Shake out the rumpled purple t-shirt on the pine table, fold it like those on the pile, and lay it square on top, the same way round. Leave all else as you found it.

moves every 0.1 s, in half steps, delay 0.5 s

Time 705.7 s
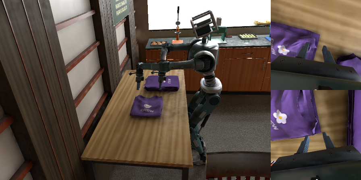C528 R540728685486598488514514598046e564655761 L490728693485598488514514598046e547658644

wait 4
R498518496501500498516 L501518496500500497515
R496534489501500496500 L500536490
R497542485499500494500 L500542487501500496500
R498540486499500494500 L500542484499500494500e501518506
R499540489499500494500 L500542487
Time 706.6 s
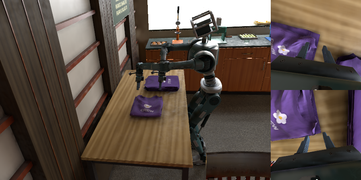C528 R540728685486598488514514598046e564655761 L490729692486598488514514598046e547658645

R497540490498500496500 L500540490500500497500
R498534493498500496500 L502534491500500497500
R498526496 L500526497500500497500
R501524498 L500524500
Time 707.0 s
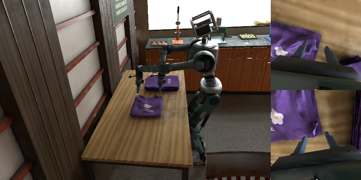C528 R539736682490599488515513598062e564660758 L490736690489599488515514598061e547662645

R500524500 L502524501
R500524500 L501524498
R500524500500500497500 L501522498500500497500
R498518499 L500518500
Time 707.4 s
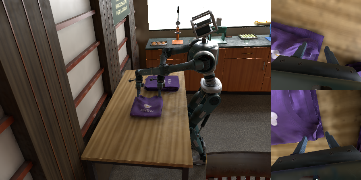C528 R539744681493599487515514598062e565666755 L490744688491599487515514598061e547666646

R498510499 L500512500
R500508500 L500508500
R500508500 L500508500
hold
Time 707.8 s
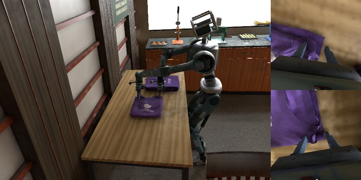C528 R539749681494599487515514598062e565669754 L490749688492599487515514598061e548670648

R500502500 L500506500
hold
hold
hold
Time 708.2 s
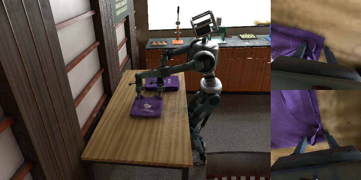C528 R539752681494599487515514598062e566671753 L490752688493599487515514598061e548672650

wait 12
L500506500499498502500
R500502500 L500508500496498502500
R500504500 L498508499494500501500
L498510499494500501500
L498510499494498501500
hold
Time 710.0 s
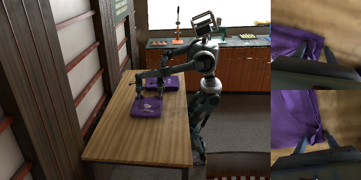C528 R539752680494599487515514598062e566672753 L490752688493599487515514598061e548672650

hold
hold
hold
R497502500
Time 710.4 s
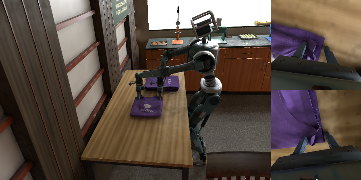C528 R539752680494599487515514598062e566672753 L490751688492598483515518597061e548672651

R497504500
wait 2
R497502498497500500497 L497512495496500502497
R497502495 L496512492493500502500
R496502492494500501500 L496510486493498502497
R497502490494500501497 L495510483493498502500
R497504490494500501500 L493510479490498503497
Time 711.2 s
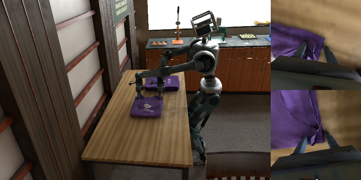C528 R539753680494599487515514598062e566672753 L490751688493598483515518597061e548672652

R497504490494500501497 L493510477489500504500
R497504488494498501500 L493510477490500503497
R497504488494500501497 L494512475489498501500
L494512478490498503497
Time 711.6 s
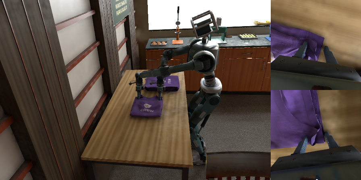C528 R538752680494599484515517597056e566672754 L490751689492598482515519597057e548672653

R498504496497500500497
L495512481494498501497
R498504499500500500497
L496512482493500502497
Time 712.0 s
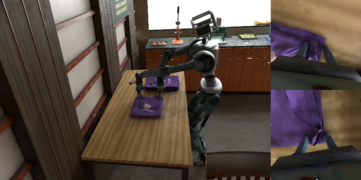C528 R538752678493598481514520597051e566673754 L490751687491597478515523596054e548672653

R498504499500500500497
L495512483494498501497
R498504499498500499497
L497510485494500501497
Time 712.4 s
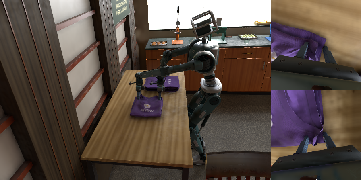C528 R538752677493598480515521597047e566673754 L490751687491597478514523596051e548672653

R499504502500500500497
L496510486494498501497
R499502502500500500497
L497510488494500501497
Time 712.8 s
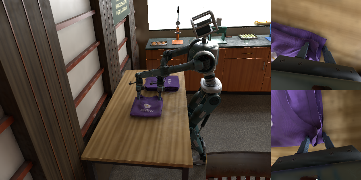C528 R538752677493598480514521597042e566673754 L490751687491597478514524596048e548672653

R497502500501500498497
L499510489496500502497
R500504500500500500497
L497510490496498502497
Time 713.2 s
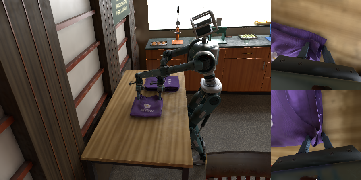C528 R538752677493598479514521597036e566673754 L490751686491597477514524596044e548672653

hold
L497510490496500499497
hold
L497508490497500500497
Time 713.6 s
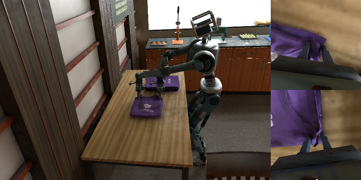C528 R538752677494598479514521597031e566673754 L490751686490597477515525596040e548672653

hold
L497508490497498500497
hold
hold
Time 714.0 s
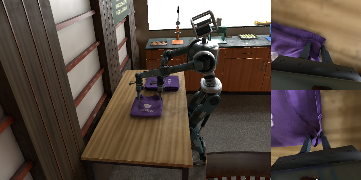C528 R538752677493598479514522597032e566673754 L490751686491597476514525596036e549672654

hold
hold
R498502499503500500497 L498508493499500502497
L499506494503500500500
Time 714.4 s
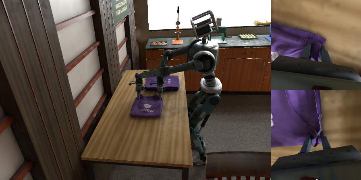C528 R538752677493598479514522597032e566673754 L490752686491597476514525596032e549672654

R500502500500500500497 L500504497508500499497
R500502500500500500497 L498504496
L498502496502500501497
R498504499501500498497 L500504497500500500500
R498504496 L500504497500500500497
R500504497500500500497 L498504496
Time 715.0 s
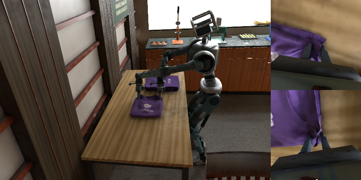C528 R538752677493598480514521597029e566673754 L489752685491597477514524596030e548672653

R500504497 L498504496500500500497
R500504497502500501497 L499504494
R498504496 L499504494500500500497
R498504496501500498497
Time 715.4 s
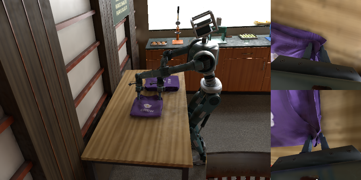C528 R538752677494598479514521597025e566673754 L489752685491597480514522597026e548672651

L498506496501500498497e500498500
R501506496500500500497 L498506493e498494503
R499504494 L499504494500500500497e497498500
R499506494500500500497 L499506494
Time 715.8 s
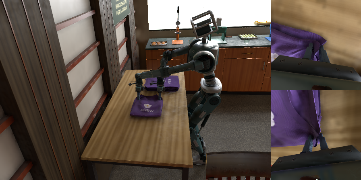C528 R538752676493598479514521597022e566673753 L489752684491597479514522597022e548672650

L499506494500500500497
R500506497501500498497
L498506496500500500497
R501506498500500500497
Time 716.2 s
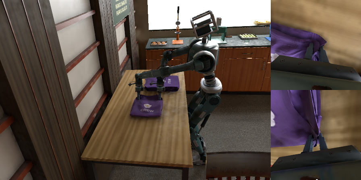C528 R538752676493598480514521597019e566673752 L489752684491598480514521597019e548671650

L500506497498500499497
R498506499500500500497
L500506497501500498497
R501506498501500498497 L500506497
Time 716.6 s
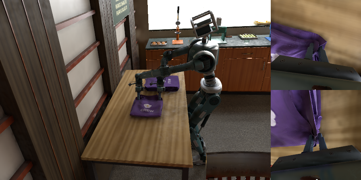C528 R538752675493598480514521597017e566673752 L489751683491597480514521597017e548671649

L500506497500500500497
R500506500500500500497
L500506497500500500497
hold
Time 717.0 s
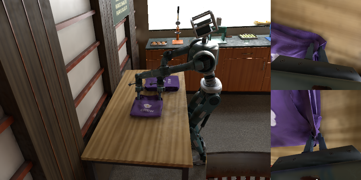C528 R538752675493598480515521597017e566673752 L489751683491597479514522597016e548671650

R501506498501500498497
L498506499500500500497
hold
hold
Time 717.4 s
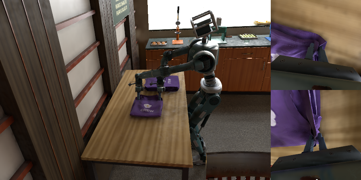C528 R538752675493598480515521597016e566673752 L489751683491597480514522597016e548671650

hold
hold
hold
R500506500500500500492 L501506498501500498492
R500506500500500500492 L501506498501500498492
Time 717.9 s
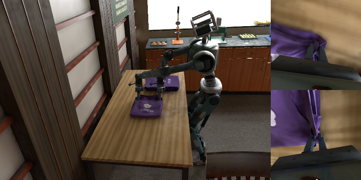C528 R538752675493598480515521597016e566673752 L489751683491597480514522597016e548671650

R500502500501500498492 L500502497500500500493
R500498500501500498494 L500500500500500500494
R500492500501498498494 L500496500500500500495
R500490500500500500495 L500490500
R500494500500500500500
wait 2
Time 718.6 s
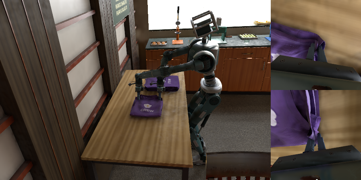C528 R538752675493598480515521597012e566673752 L489751683491597480514522597009e548671649

R500500500
hold
hold
hold
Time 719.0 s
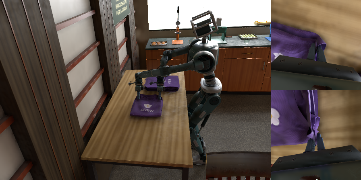C528 R538750675493598480515521597010e566672752 L489749683491597480514522597008e548669648

hold
R500498500 L500498500
R500490500e498486499 L500488500e500488503
R500474500e500472497 L499474502e499474504
R500460500e500460500 L499460502e500462503
R500450500e499452502 L500450500e498452499
R500448500e499452502 L501448498e500452497
R500454500e499456502 L501454498e500458500
R500458500e500458500 L500458500e500458503
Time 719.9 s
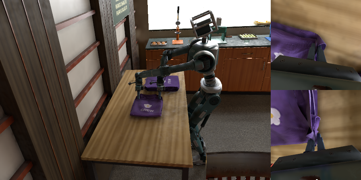C528 R538749675493598480514521597009e566671752 L489748683491597480514522597008e548668648

R500458500e500458500 L500458500e500458503
R501460498e500458500 L500460500e500460503
R500470500e501464498 L501470498e501464506
R500486500 L500486500
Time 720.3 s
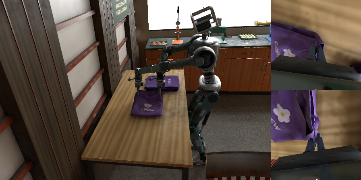C528 R538738675493598480514521597009e566661752 L489738683491597480514521597008e548658648

hold
hold
hold
hold
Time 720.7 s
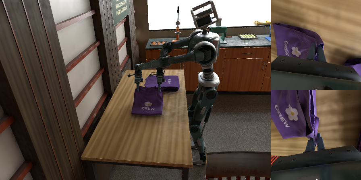C528 R538729675493598480514521597009e566651752 L489728683491597480514522597008e548649648

hold
hold
hold
hold
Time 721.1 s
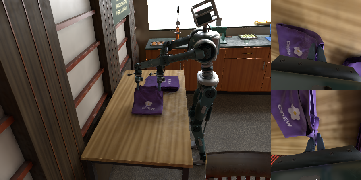C528 R538727675493598480514521597009e566649752 L489726683491597480514522597008e548647648

R503476500501500498500 L501476498502500497500
R503454500504500498500 L502454497504500495500
R502446497505500497500 L504448495505500494500
R504446495507500495500 L504450498507500495500
R502448497505500497500 L502450497504500495500
R502448497505500497500 L502448497504500495500
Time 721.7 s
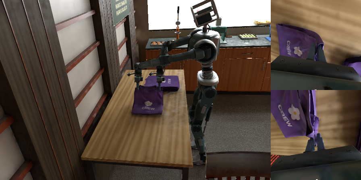C528 R538727675493598480514521597009e566649752 L489726683491597480514521597008e548646648

R504448498505500497500 L502448497507500495500e498468486
R504450498507500498500 L502448497507500495500
R504454495506500499500 L504454495505500497500
R505460497504500498500 L507462495504500498500
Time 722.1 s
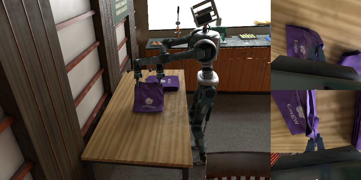C528 R538716674496599483515517597009e565643751 L490716682494599484515517597008e547641643

R507462498504500498500 L507462498504500498500
R507462498506500499500 L507462498504500498500
R508462496506500499500 L507460498504500498500
R507462495506500499500 L505462497504500498500
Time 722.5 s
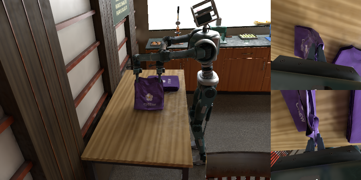C528 R539704674498599488515513598009e565636749 L490704681498599488515512598008e547635640

R505462497 L507464495504500498500
R507462498503500500500 L507462498504500501500
R507462498506500499500 L507462498504500501500
R508462496506498499500 L507462495504498498500
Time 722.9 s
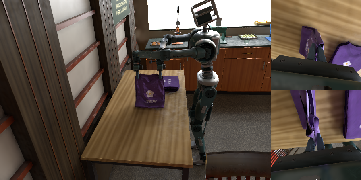C528 R540695673499600491515509598009e565631747 L491695681499600491516509598008e548631636

R510468503504494498500 L510466490504492498500e506480482
R513474510503488500500 L514472486503486500500e509480476
R516476512503484500500 L515476484502484501500e510482475
R516476512503484500500 L515476484501484498500e510490475
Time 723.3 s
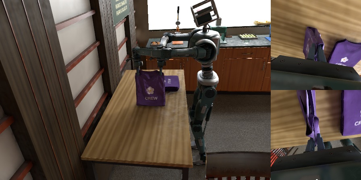C528 R541687672499600494516506599009e566626746 L493687680499600494516506599008e549627632

R514474511503486500500 L515474484501484498500e510486477
R516476512503486500500 L515476484501484498500e511486476
R516476512501484498500 L517476485503484500500
R515474510501484498500 L515476484503484500500
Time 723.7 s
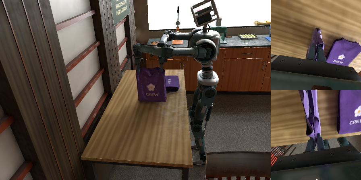C528 R544680673500600497511503599009e567622745 L495680678500600497510503599008e550623628

R517476511503484500500 L516476482500484500500
R514478511502486501500 L514476486500484500500
R509486507500490500500 L509484492
L502496497501496498500
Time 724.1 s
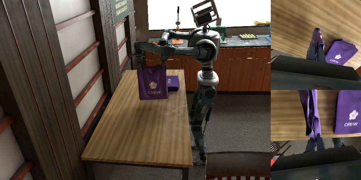C528 R547674675500600499499501600009e567619748 L499674674501600498498502600008e552620623

hold
L500500500500500500500
hold
hold
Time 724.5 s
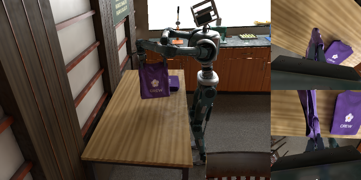C528 R550669678500600500487500599009e567616750 L502669671500600500485500599008e555618618

hold
R500498500
hold
hold
